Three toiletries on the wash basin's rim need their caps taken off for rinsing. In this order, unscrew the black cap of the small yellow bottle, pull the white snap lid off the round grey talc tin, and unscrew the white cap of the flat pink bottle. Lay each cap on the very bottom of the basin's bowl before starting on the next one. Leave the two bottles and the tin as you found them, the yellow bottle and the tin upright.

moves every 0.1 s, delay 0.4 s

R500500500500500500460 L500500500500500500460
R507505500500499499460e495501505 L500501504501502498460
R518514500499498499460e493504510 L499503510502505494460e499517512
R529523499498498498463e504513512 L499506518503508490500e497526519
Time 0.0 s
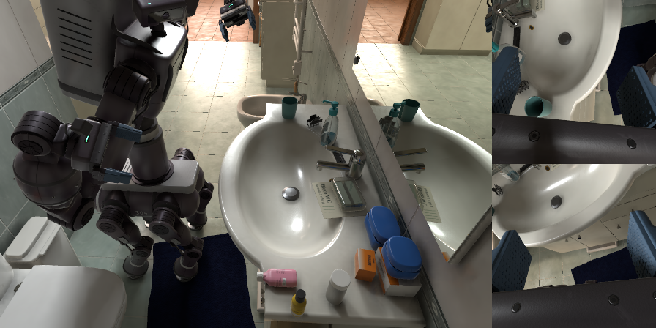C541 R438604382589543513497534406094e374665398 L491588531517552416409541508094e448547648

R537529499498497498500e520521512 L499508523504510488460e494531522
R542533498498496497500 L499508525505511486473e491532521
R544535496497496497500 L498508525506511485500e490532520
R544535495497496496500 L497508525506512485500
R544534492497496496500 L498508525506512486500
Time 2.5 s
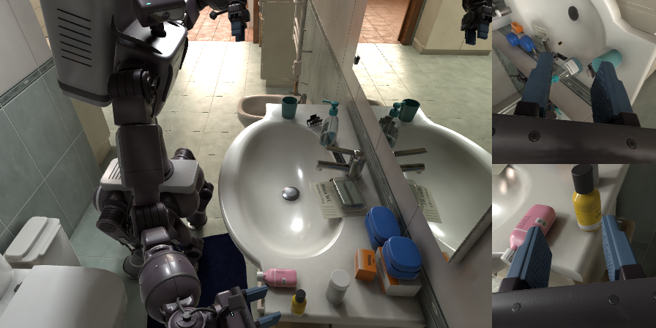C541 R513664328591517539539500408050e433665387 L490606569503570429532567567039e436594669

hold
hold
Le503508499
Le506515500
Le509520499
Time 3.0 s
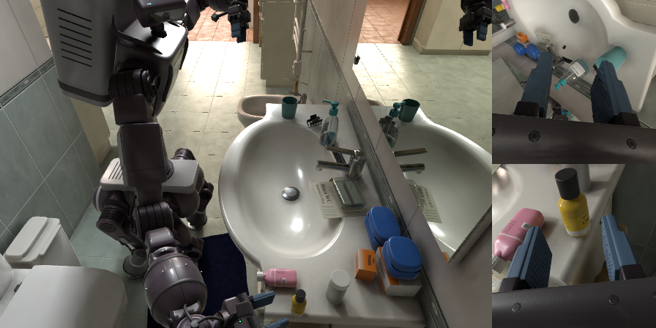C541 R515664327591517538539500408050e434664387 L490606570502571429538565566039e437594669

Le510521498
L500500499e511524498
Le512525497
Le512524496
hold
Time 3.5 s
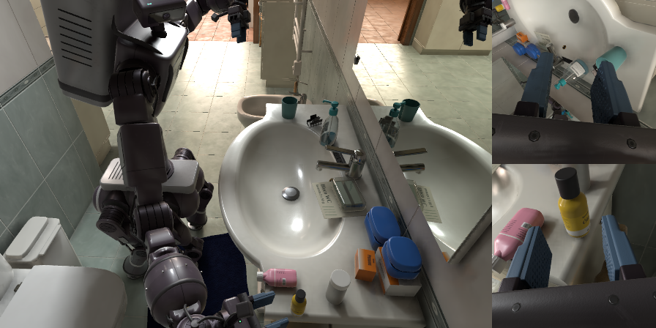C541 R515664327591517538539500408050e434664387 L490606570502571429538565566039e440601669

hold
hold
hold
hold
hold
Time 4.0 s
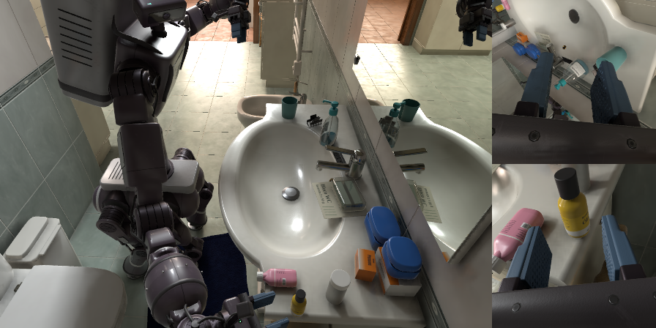C541 R515664327591517538539500408050e434664387 L490606570502571429538565566039e444610667

R510504504
R520509508
R527511511499500500500
R526510511
R521507509
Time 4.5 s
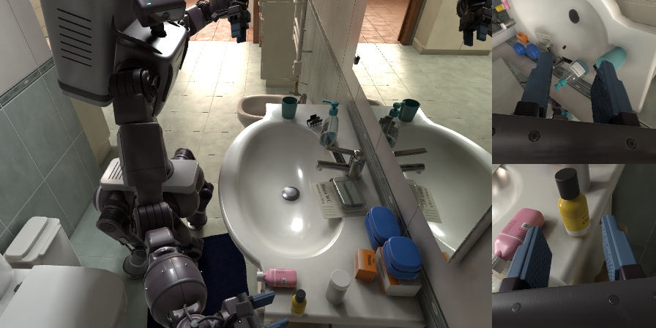C541 R516664327591517538539500408050e435664387 L490606570502571429538565566039e444610667

R516506507 L500500500
R509502503
R503501502
hold
R499500500500500500460
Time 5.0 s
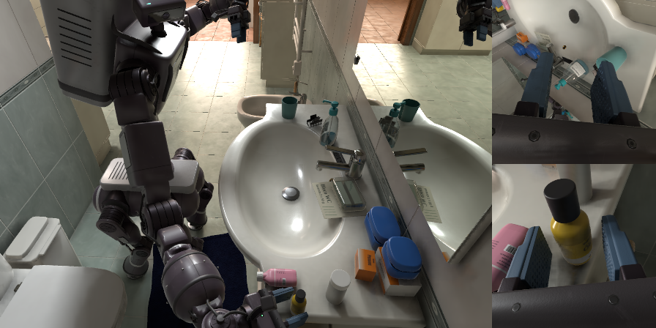C541 R528669332591518538539499408050e441664389 L490606570502571429538565566039e444610667

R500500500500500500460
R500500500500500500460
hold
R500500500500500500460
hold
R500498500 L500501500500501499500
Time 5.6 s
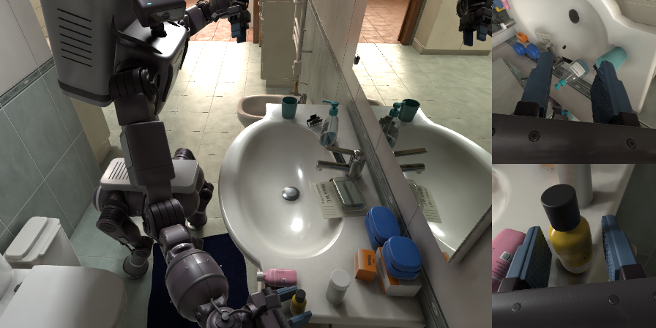C541 R528669332591518538539499408048e442665389 L490606570502571429538565566039e444609667

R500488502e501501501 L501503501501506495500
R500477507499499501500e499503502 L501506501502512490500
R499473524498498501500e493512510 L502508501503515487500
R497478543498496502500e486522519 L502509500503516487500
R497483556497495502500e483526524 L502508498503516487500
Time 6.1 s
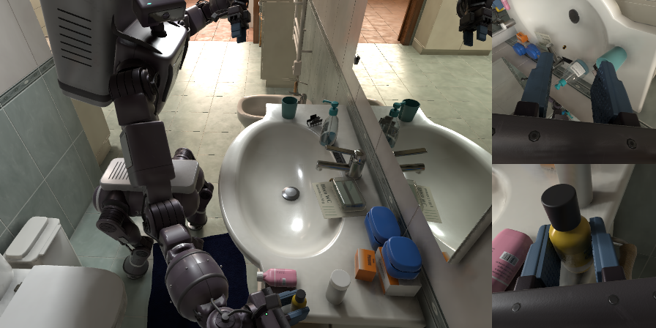C541 R528669332591518538539499408031e442665389 L490607570502571429539564566039e444610667

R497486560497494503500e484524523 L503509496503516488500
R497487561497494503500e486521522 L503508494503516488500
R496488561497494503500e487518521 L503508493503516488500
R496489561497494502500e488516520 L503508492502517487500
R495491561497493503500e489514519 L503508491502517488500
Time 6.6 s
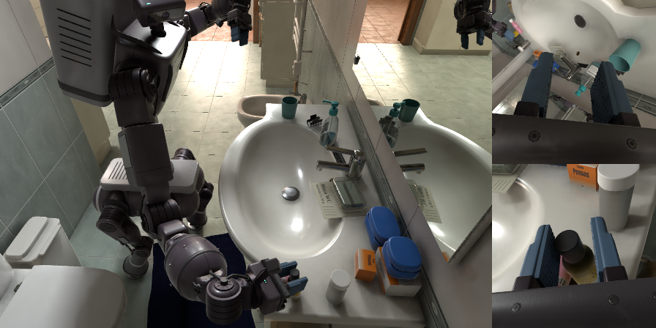C541 R528658350588523542543497410033e435674398 L491611569499574433568550554039e448613666

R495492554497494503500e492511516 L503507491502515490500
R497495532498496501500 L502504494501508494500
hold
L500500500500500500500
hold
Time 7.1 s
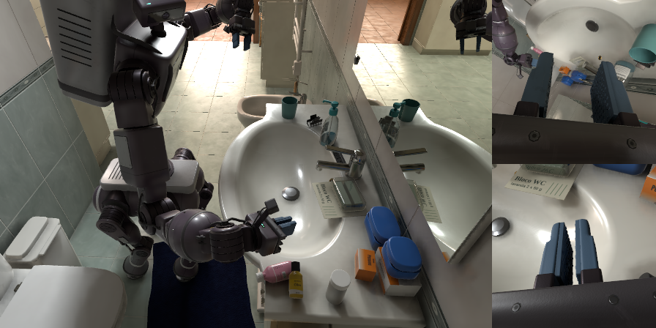C541 R526652380582530549552494415000e430682408 L493615566496578437589531533039e456614663

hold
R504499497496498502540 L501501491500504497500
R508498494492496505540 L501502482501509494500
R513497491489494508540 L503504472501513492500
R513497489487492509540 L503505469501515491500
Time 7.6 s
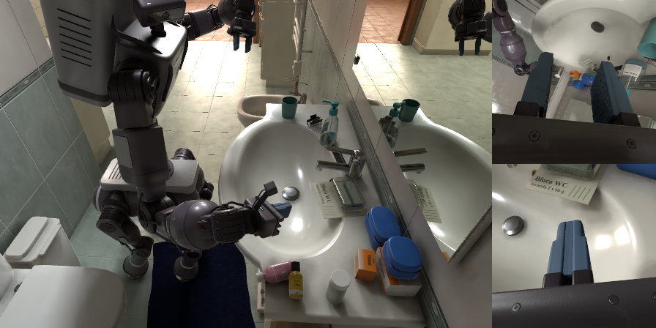C541 R525651385581531550554493416000e429682408 L493616565496578438592528529039e457614663

R513496488485491510540 L503505466501516490500
R512497486485491510529 L503504465501517489500
R511497485486491510500 L503504465500517489500
R509497484487490510500e517471476 L504504466500517489500
R507497483487489510500 L504504466500517490500
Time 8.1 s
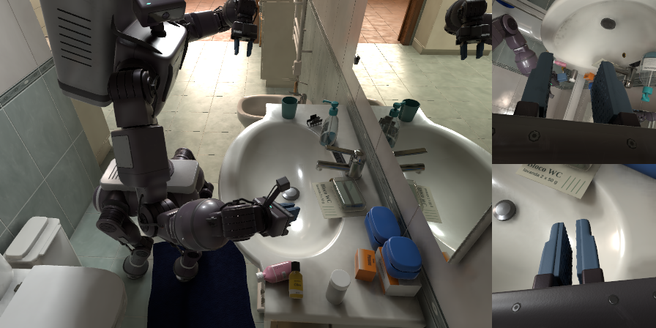C541 R530650382572547551563486424023e435673396 L495617554493580440598517511039e473616655

R506498482487489511500e512465475 L505504466500517490500
R505499481487489511500e507459472 L505504466500517490500
R504498481487489510500e505456473 L504504467500517490500
R502500479488488510500e506456476 L505504468500517490500
R500500478489488511500e508456480 L505504468500517490500
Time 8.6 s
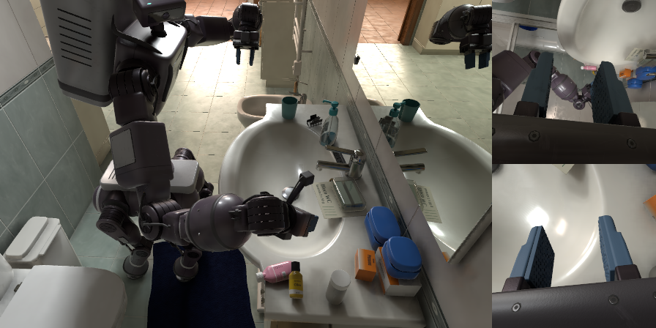C541 R535649374553570548578482440045e442657383 L497620536491582443598499482039e493622637

R498501477490487512500e510457484 L506504468500517490500
R498500477490487511500e512459488 L505503467499517491500
R496501475490487511500e513462491 L505504468499517491500
R496501474490487511500e515465494 L506504468500517491500
R494501473491487512500e517468498 L507504468500518491500
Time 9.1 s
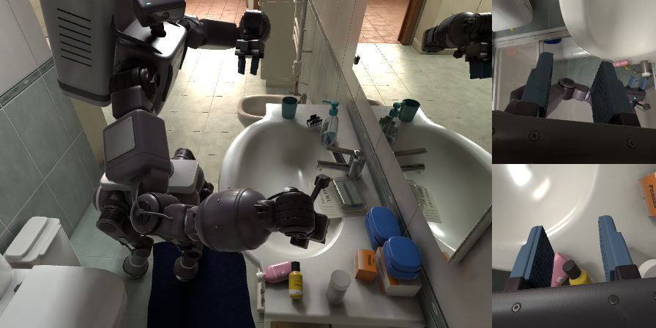C541 R536648363528587540591488461045e446635372 L499622520488584447587483453039e506624619

R493501473491487512500e518472501 L507503468499518491500
R491502472492487512500e518476503 L507503469499518491500
R490504474493488511500e518483504 L506503469499517491500
R491511481495491509500e511491503 L508503468499517491500
R493517491497494505500e503496501 L507502470499516492500
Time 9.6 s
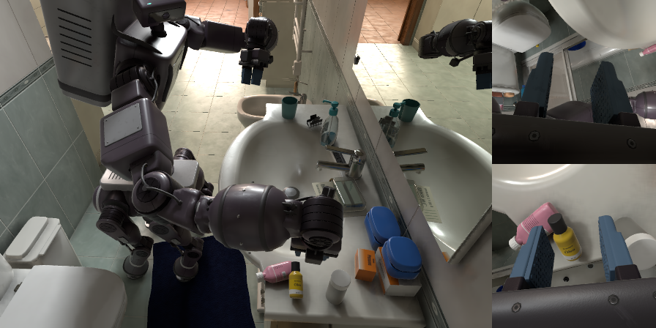C541 R534649350502596528599503484045e454618369 L503624503485586451564470430039e513624601

R495514497498497502500 L504501481499511495500
hold
hold
R501500501
hold
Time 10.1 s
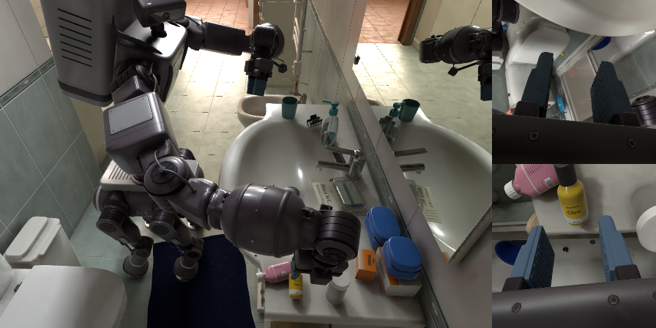C541 R529654341484597518599516499045e458613370 L506625488484587454536462415039e517622586

L500500500
R500501501
R498509501
R497518502
R496525503501499500500
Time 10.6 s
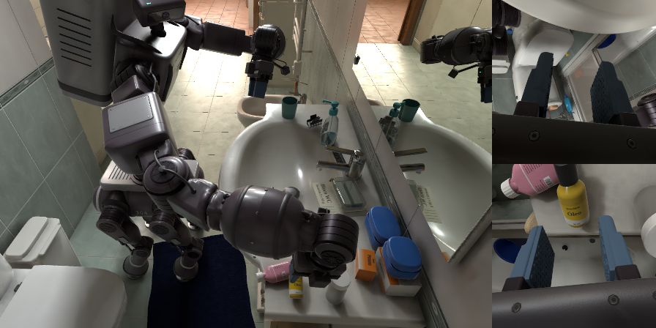C541 R529654341484597517599516499045e458613370 L507625487484587454535461415039e517622586

R496527504
R495527504
R496523504
R497517503
R498513502
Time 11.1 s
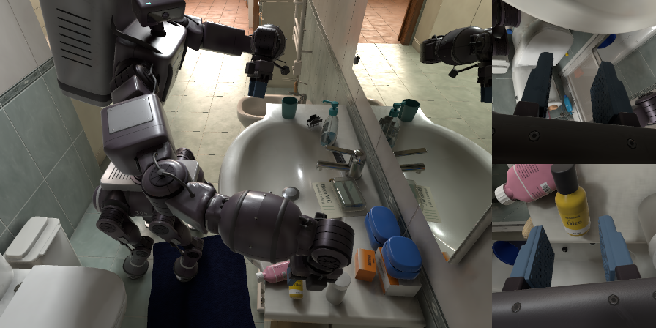C541 R528662342484597518599517500045e456617370 L507625487484587454535461415039e517622586

R499507501
hold
hold
R500500500500500500460
R500500500500500500460
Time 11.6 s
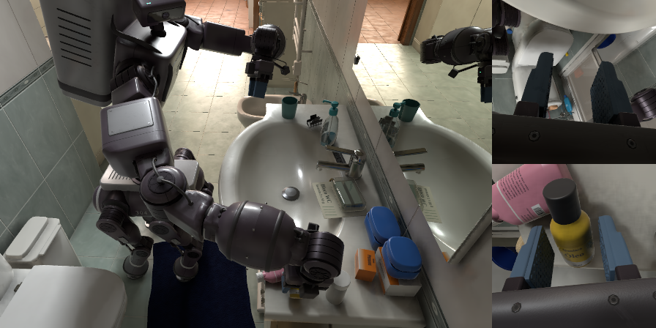C541 R526671344484597518599516500045e455620370 L507625487484587454535461415039e517622586

R500500500500500500460
R500500500500500500460
hold
hold
R500498500 L501500498500501499500
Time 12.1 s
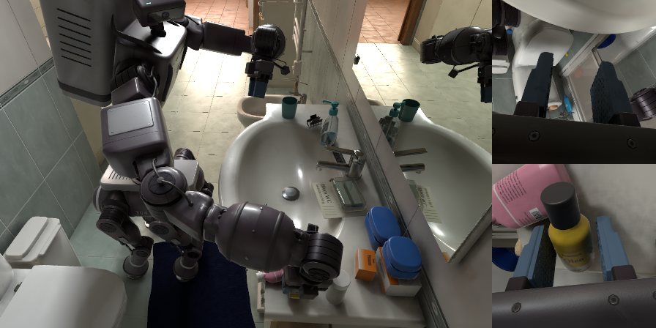C541 R526672344484597518599516500031e454620370 L507625487484587454535461415039e517622586

R500488500 L503501490500506497500
R500477503501501499500 L505502480499512495500
R500476518504505496500 L506502474499516494500
R498483534507509492500 L507502473499516493500
R497489545509512490500 L507502474499516493500
R497491548511513490500e464504491 L507502474499516493500
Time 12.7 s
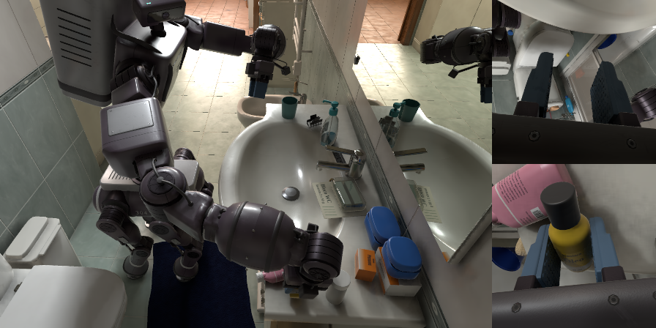C541 R526669344484597518599516500031e454618369 L508625485483588455529460413039e518621582

R497492550512514490500 L507502474499516494500
R497493551512513490500 L508503474498515494500
R496493551512513490500 L508503474498515494500
R495493552513513490500 L508502475498516493500
R495493552513513490500e471516500 L508501474499516493500
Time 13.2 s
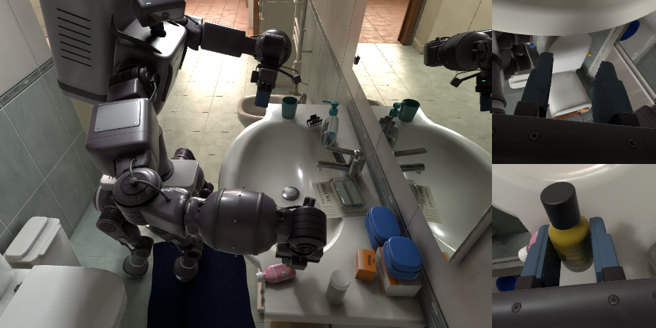C541 R526661362502595531599503484031e438618364 L511626472481589458499457410039e519618569

R495493553513513491500 L508501474499516494500
R494493554514512491500 L509502475498516494500
R494493554514512491500 L509502475498516494500
R493494555515511491500 L509502475498516494500
R493493555515511491500 L509501475498516495500
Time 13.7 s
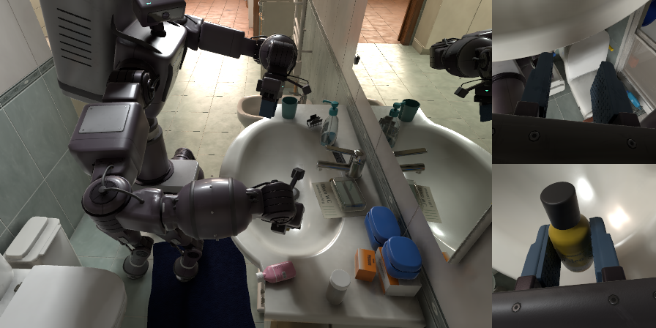C541 R524658388526585547592492462031e424623363 L515627459480590462470457415039e518614555

R492494554515511492500 L509503476498515495500
R493494552514510492500 L508503478498514495500
R493495544512508493500 L504508482499510496500
R495496534510506495500 L501511487499506498500
R497498520 L500510492
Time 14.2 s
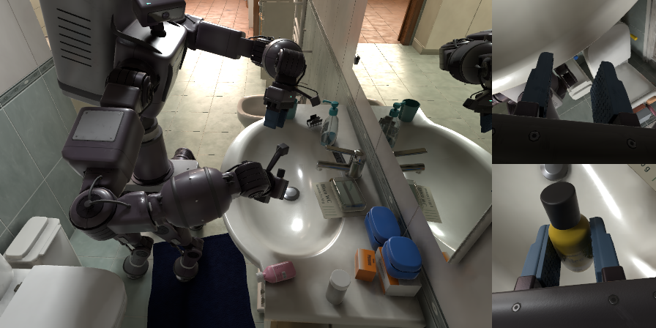C541 R520655415548566557581491443031e414634366 L520628446477591466443459429039e514610542

R499499508502501499500
L500500500
hold
hold
hold
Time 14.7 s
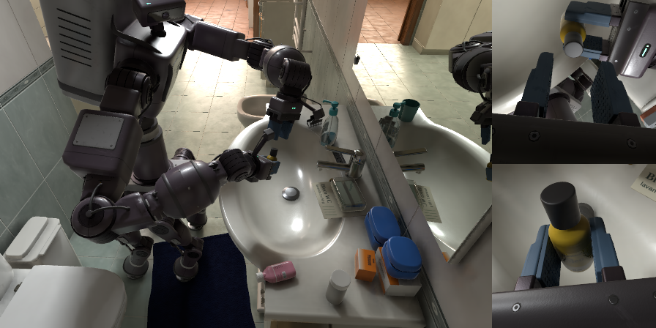C541 R518653433559552561574494433031e411641370 L522632439477592467433461437039e512610535

hold
R500500499
hold
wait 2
L498509498
L496517496500500499500
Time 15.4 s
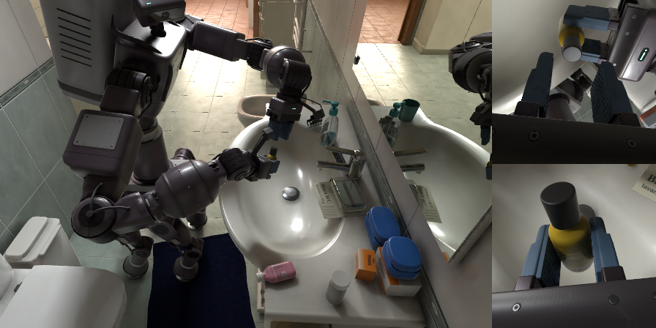C541 R518653432560552561574494433031e411642370 L522632439477592467433461437039e512610535

R500501500 L494523494
L495520493
L495518495
L497513496
L498507498
hold
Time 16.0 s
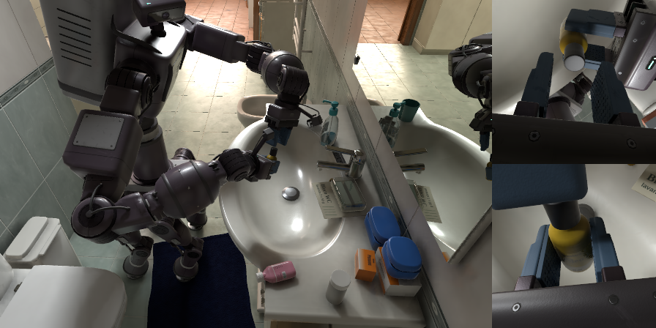C541 R518653432560552561574494433031e411642370 L520638437478592467433461437039e511614534

hold
L500500500500500500461
hold
hold
hold
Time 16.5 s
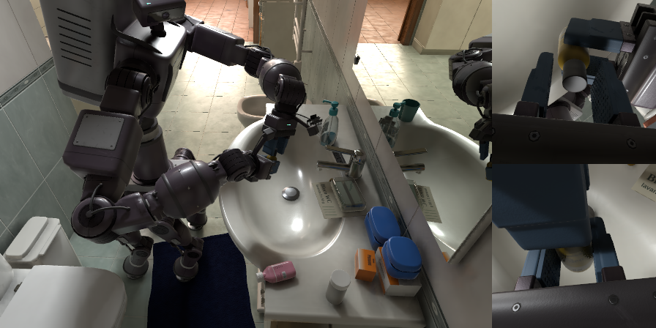C541 R518653432560552561574494433031e411642370 L519643436478592467433461437039e510616534

hold
hold
hold
hold
L500500500500499500500
L500500500501495502500
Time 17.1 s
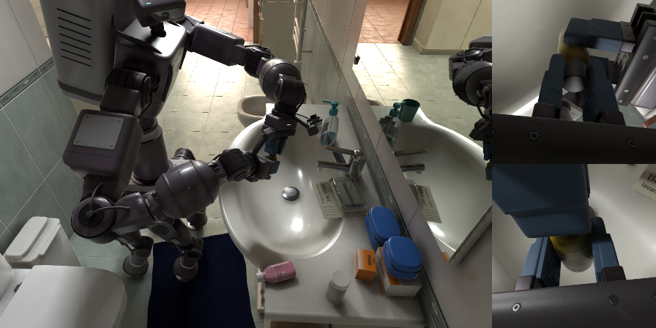C541 R518653432560552561574494433031e411642370 L519643436478592467433461437020e510616533

L500500500502489504500
L500499500505479508500
L500499500508468512500e501498500
R501500500500502498500 L500499500510458515500
L500499500511452517500
L500499501512449519500
L500499500512448519500
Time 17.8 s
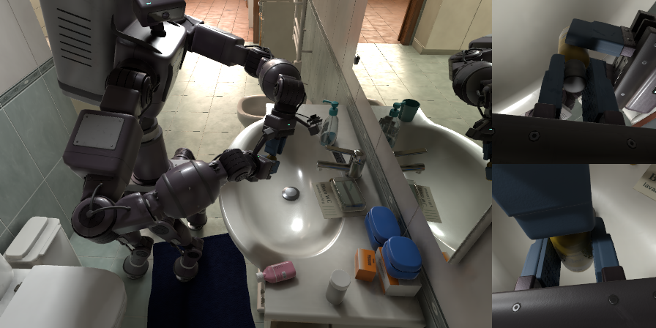C541 R518653432559552562575495434031e412641369 L519643436478592467449461424020e510616533

L500499501513448519500
L500499501513449519500e500500500
L500499501512449519500
L500499501512449519500
R500500499 L500499501513449519500
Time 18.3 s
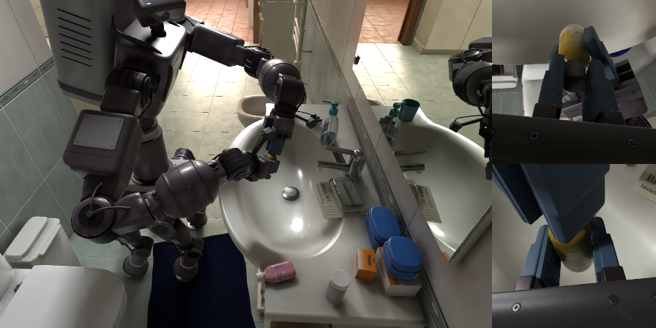C541 R518653432560552561573493432031e411642370 L519643436479592467535475410020e509617533

L500499501513449519500
L500499501513449519500e500501500
L500499502513449519500
L500498502513449520500
L499498501513449520500
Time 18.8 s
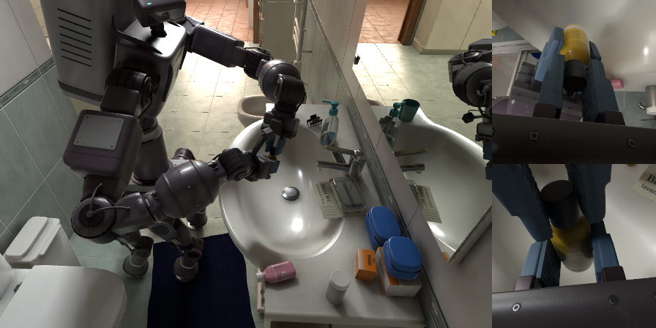C541 R518653433560552561574494433031e411642370 L519643436479592467595511471020e509618533

L499498501512449519500
L499498501512449519500e499502500
L499499501512449520500
L499498501512449520500
L499498501512449519500
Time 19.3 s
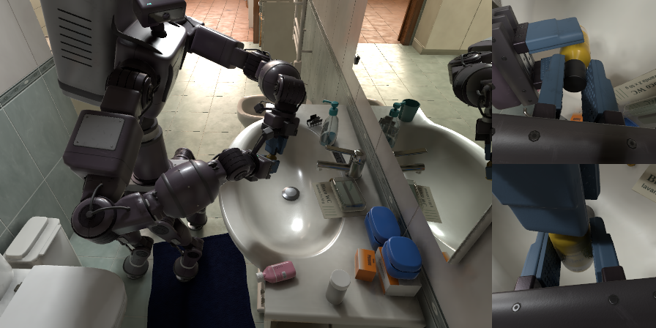C541 R518653433560552561574494433031e411642369 L520642436479592467573537558020e509620532

L499498501512449519500
L499498501512449519500e498503499
L499498501512449519500
L500498501512449519500
L499498501512449519500
